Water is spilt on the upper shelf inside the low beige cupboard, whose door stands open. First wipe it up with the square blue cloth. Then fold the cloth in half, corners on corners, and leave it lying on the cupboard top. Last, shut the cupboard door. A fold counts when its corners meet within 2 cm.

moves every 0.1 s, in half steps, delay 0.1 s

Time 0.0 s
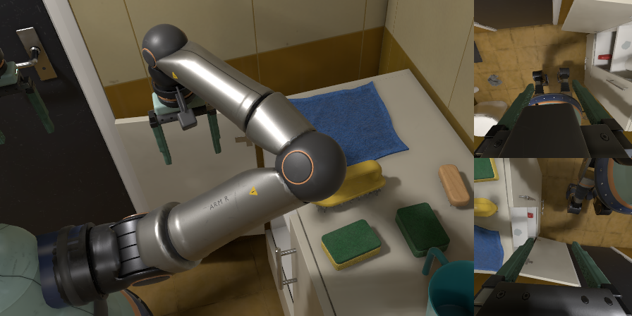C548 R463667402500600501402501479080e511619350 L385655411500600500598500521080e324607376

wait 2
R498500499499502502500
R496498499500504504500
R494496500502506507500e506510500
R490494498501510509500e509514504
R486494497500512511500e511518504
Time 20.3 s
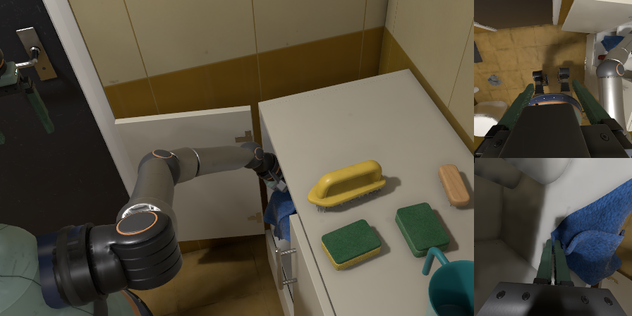C548 R521776459562578505427560468004e440691414 L385655411500600500598500521080e324607376

R520504444
R520504439499500497500
R520504445497500497500
R516504461
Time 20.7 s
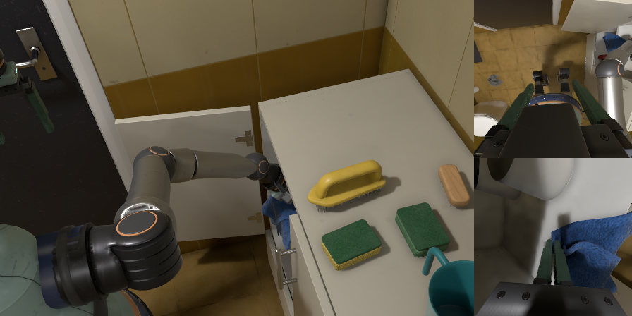C548 R525776449564577506428562468004e437688415 L385655411500600500598500521080e324607376

R509504493499502497500
R504502523
R496502548499500497500
R493504560
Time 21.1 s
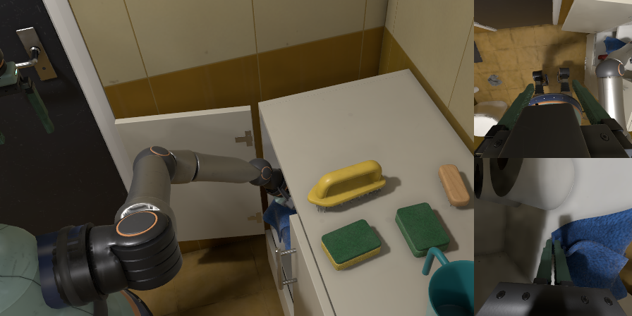C548 R527776447565576505429563468004e438690415 L385655411500600500598500521080e324607376

R495504562501498498500
R496504554501498498500
R500504528501500498500
R506504502501500496500
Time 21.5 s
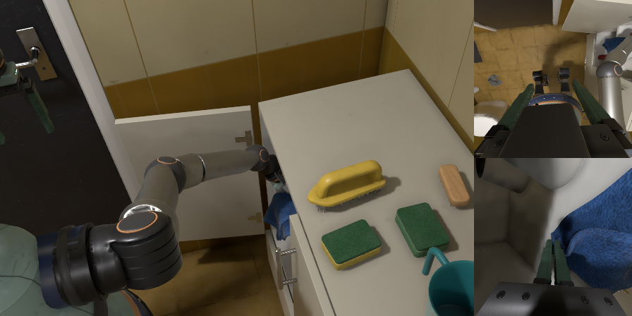C548 R527776459567574505431564467004e443695413 L385655411500600500598500521080e324607376

R513502473
R520504450501500498500
R523504438499500497500
R520502439499500497500e488484508
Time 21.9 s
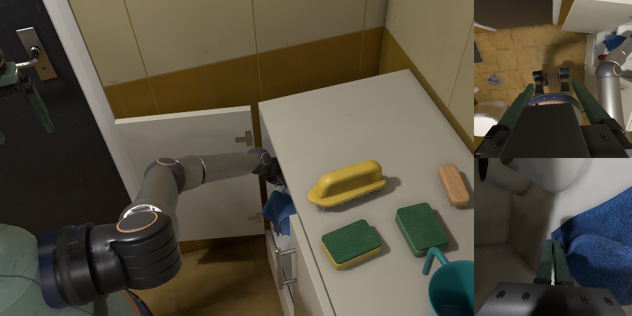C548 R529776455568573506432566468004e441695413 L385655411500600500598500521080e324607376

R516502455499500497500e495486507
R511504477499500497500e502498501
R507504509499502497500
R500504537499502497500
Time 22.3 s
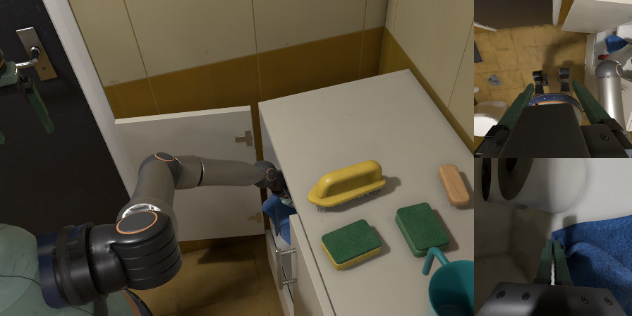C548 R533776446569572506433567468004e440693414 L385655411500600500598500521080e324607376

R495504556
R493502562501498498500
R492502557501498498500
R496504543
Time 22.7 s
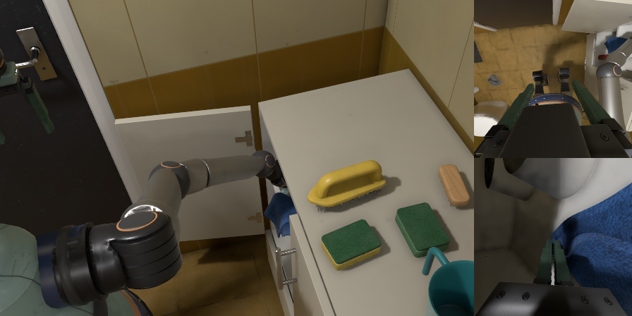C548 R533776456571570505434568468004e445698411 L385655411500600500598500521080e324607376

R499504514
R500504483
R502504458
R504504441499500502500
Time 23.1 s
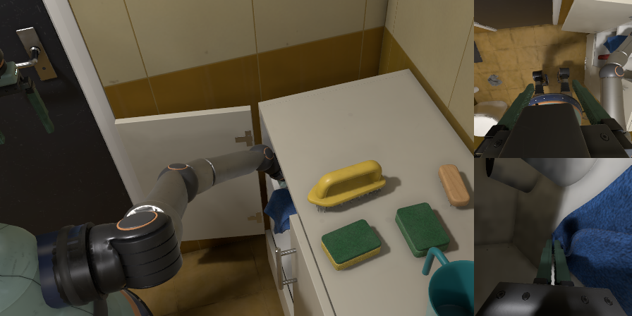C548 R532776460571570506435569468004e447699411 L385655411500600500598500521080e324607376

R505504433
R501504438499502504500
R491504458498502506500
R481504482498500506500
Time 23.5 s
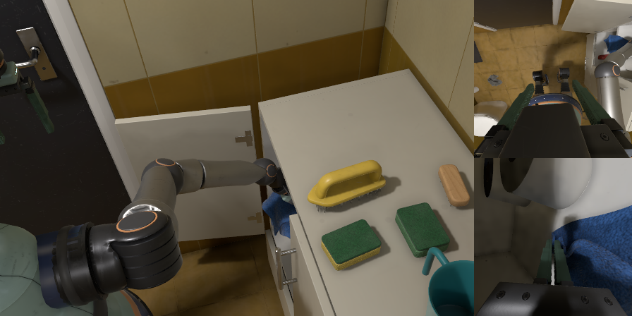C548 R533776448570571506434568468004e440695413 L385655411500600500598500521080e324607376

R468504511497500507500
R456504534498500510500
R451504547499500513500
R453504548499500513500
